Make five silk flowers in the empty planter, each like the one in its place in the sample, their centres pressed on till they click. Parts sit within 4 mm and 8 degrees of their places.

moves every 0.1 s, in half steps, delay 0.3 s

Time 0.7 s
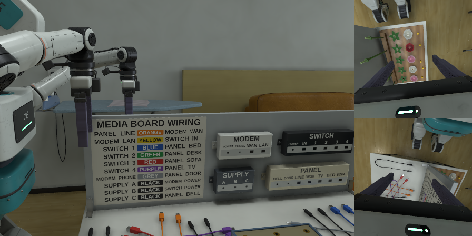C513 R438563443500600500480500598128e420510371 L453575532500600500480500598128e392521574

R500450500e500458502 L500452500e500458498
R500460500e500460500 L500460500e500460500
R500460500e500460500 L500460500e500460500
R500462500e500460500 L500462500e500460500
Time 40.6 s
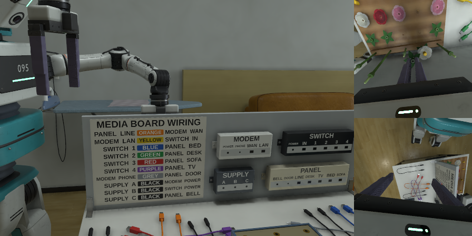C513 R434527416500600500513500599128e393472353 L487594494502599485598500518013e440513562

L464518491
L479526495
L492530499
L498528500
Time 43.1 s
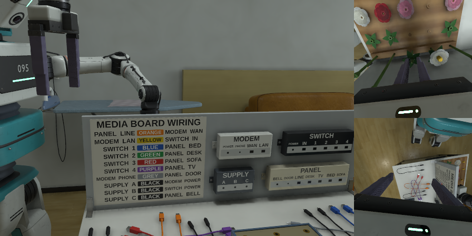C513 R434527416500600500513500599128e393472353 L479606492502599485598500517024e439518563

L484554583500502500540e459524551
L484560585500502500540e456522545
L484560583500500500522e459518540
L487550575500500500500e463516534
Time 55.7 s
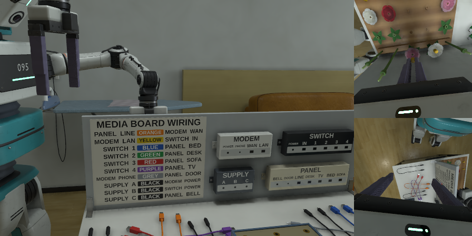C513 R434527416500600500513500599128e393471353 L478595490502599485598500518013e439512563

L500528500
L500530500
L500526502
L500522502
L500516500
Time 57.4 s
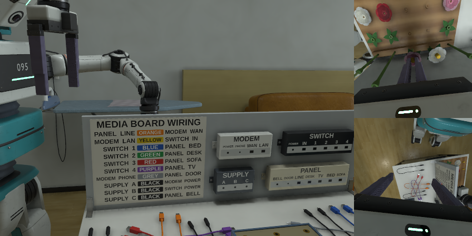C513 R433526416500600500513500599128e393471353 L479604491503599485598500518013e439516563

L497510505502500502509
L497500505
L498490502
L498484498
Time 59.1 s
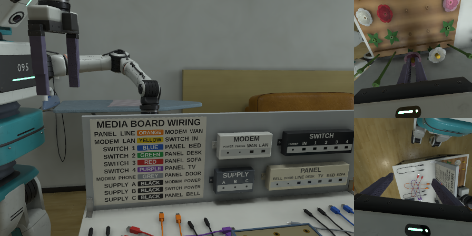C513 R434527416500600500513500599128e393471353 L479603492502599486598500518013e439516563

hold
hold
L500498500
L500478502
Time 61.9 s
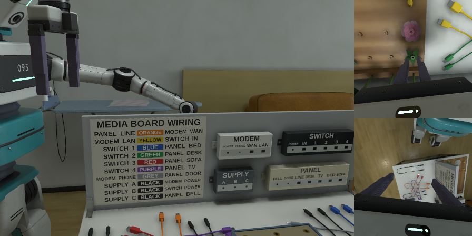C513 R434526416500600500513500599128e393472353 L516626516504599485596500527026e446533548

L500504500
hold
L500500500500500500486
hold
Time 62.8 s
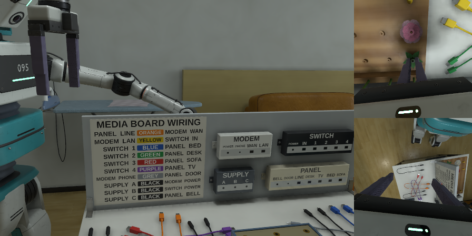C513 R434527416500600500513500599128e393472353 L516631515504599485596500527014e446537545

hold
hold
L500500500500500500503
hold
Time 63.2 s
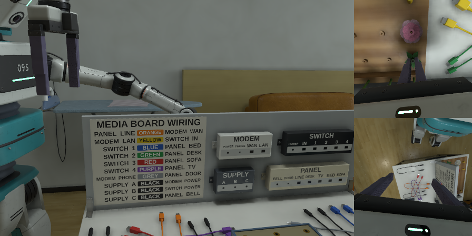C513 R434527416500600500513500599128e393472353 L516631515504599485596500527012e446537545

hold
hold
hold
hold
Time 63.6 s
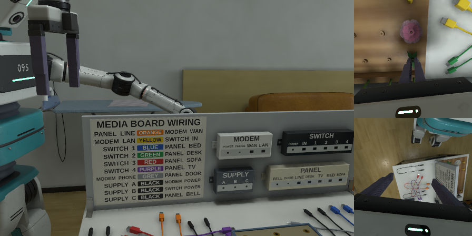C513 R434527416500600500513500599128e393472353 L516631515504599485596500527014e446537545

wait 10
L500500500500500500508
hold
hold
hold
hold
hold
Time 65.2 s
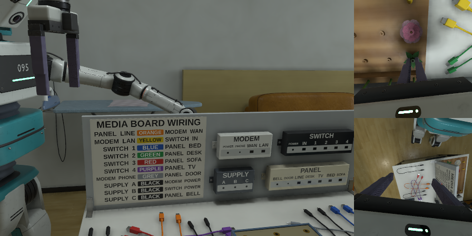C513 R434527416500600500513500599128e393472353 L516631515504599485596500527021e446537545

L500500500500500500491
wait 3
L500500500500500500497
hold
L500500500500500500493
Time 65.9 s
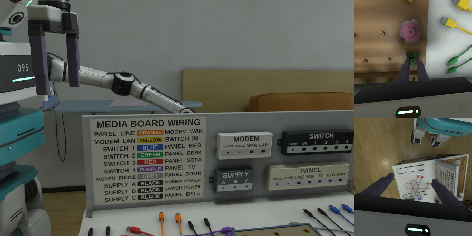C513 R434527416500600500513500599128e393472353 L516631515504599485596500527014e446537545

hold
hold
hold
L500500500500500500503
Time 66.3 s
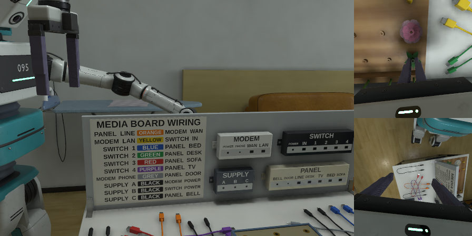C513 R434527416500600500513500599128e393472353 L516631515504599485596500527012e446537545

hold
hold
hold
hold
hold
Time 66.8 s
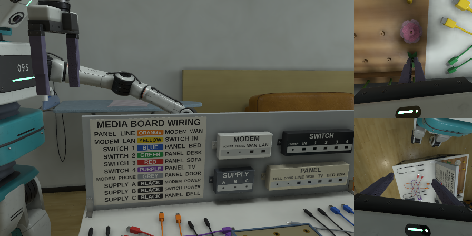C513 R434527416500600500513500599128e393472353 L516631515504599485596500527009e446537545

L500478500
L500454500
L500436500
L498428500
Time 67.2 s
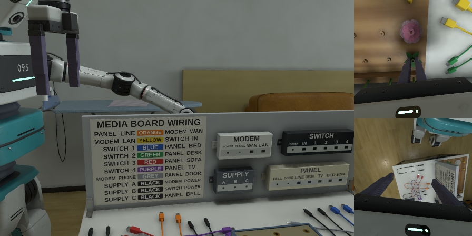C513 R434527416500600500513500599128e393472353 L516631515504599485596500527014e446537545

L500426500e500452516
L500426500e500452512
L498424498
L498424498
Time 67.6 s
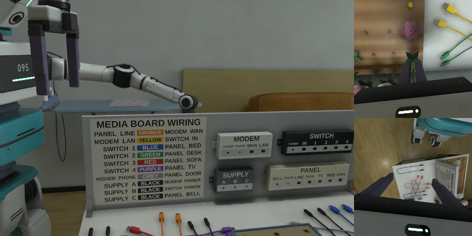C513 R434527416500600500513500599128e393472353 L516616516505599485596500527014e445530550

L495424497
L490422489500504502500
L482418476500508502500
L478418459500510500500e496454499
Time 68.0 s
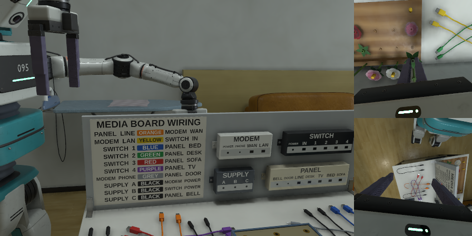C513 R434527416500600500513500599128e393472353 L516599515505599485596500527014e445520553

L479444442500508500500
L486474433500508502500
L494492442500506502500
L496500460500504500500
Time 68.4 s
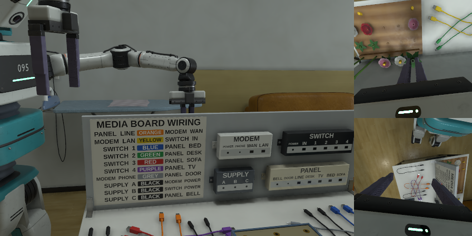C513 R434526416500600500513500599128e393472353 L512582509504599485598499522014e443511555

L497502480
hold
hold
hold
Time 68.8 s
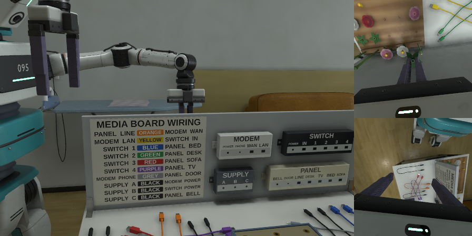C513 R434527415500600500513500599128e393472353 L510580498503599486598500518014e445510549

L517502504
L533506507
L539514506
L537520507
L523526505
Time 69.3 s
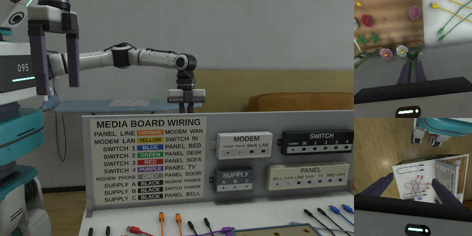C513 R433526416500600500513500599128e393472353 L512580498503599485598500518014e446510548

L508530503
L502526500
L500520500
L500518502
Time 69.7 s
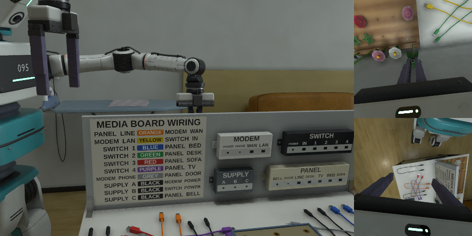C513 R434527416500600500513500599128e393472353 L519585499502599485598500518014e449514540

L500516502
L500510500
hold
hold
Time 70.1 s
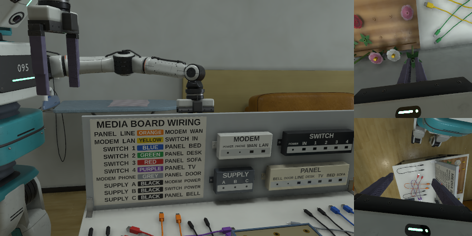C513 R434527416500600500513500599128e393472353 L519590499503599485598500518013e449517540

L500508500
L500516500e503502495
L500518500e503504495
L500512500500500500511e502506498
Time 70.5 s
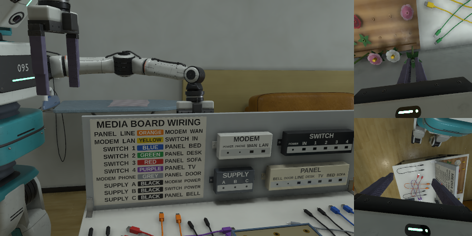C513 R434527416500600500513500599128e393472353 L519591499503599485598500518013e449517540

L500508500e502504498
hold
hold
L500496500
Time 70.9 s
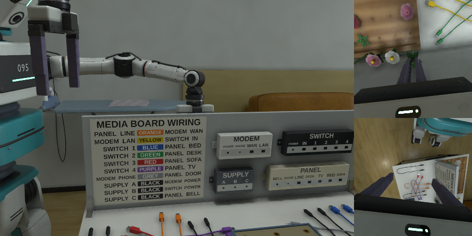C513 R434527416500600500513500599128e393472353 L519595499502599485598500518014e449519540

L500476500
L499460506
L495476533
L489504562500498500540
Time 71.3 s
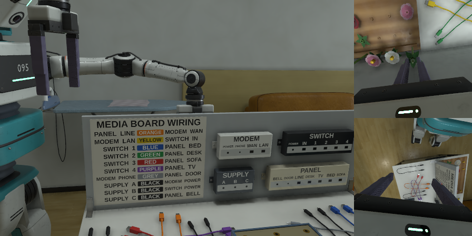C513 R434527416500600500513500599128e393472353 L519594499503599485598500518024e449518540

L486530581500496500540e479504562
L485548587500496500540
L485556587500496500540
L484560585500494500526
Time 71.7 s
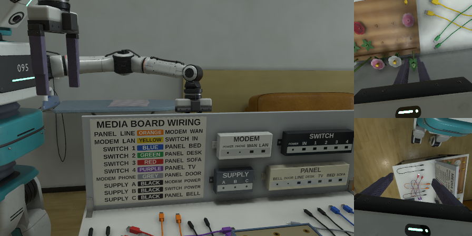C513 R434527416500600500513500599128e393472353 L517591508503599485598500519024e447516546

L485570577
L489578562500496500500
L494580541500494500500e497536505
L497576521e503532492
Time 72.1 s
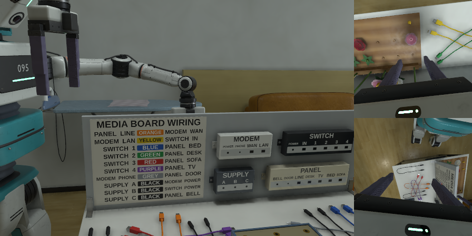C513 R434526416500600500513500599128e393472353 L514604528504599486597499523072e442521559

L497560508500498500500
L498540502
L500518500
hold
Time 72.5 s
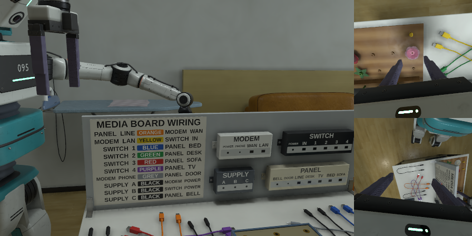C513 R434526416500600500513500599128e393472353 L512621535504599485597500525072e440529561

L502500500
hold
L500500500
hold
L499500506500502500500
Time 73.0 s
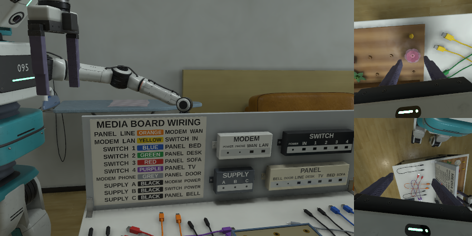C513 R434527416500600500513500599128e393472353 L512625536504599485597500526072e441532559

L497502508500506500500
L497516507
L498532502
L500536500
L500530500
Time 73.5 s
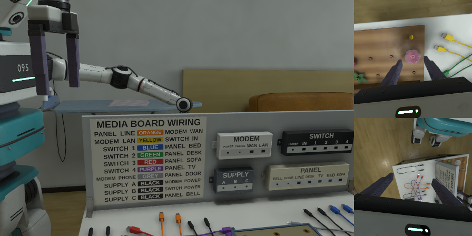C513 R434527416500600500513500599128e393472353 L512625537504599485597500524072e440532560

L500516500
hold
L500500500
L500500500500500500481
